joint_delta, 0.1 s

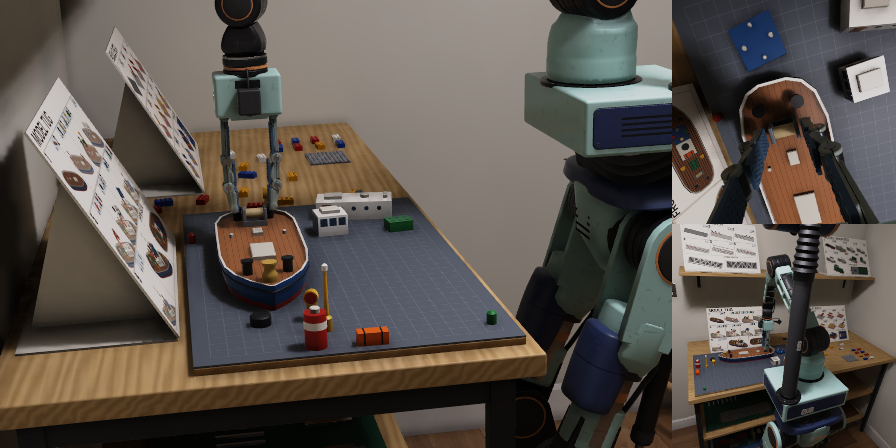R joints -13 43 -17 99 19 41 76, 545 -1 907, 0 0 -100, -100 0 0, 43. Torso joints 416. Base. Camera 646 1596 1321, -13 -95 -28, -99 15 -4

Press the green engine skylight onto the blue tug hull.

R502446506537471513444500
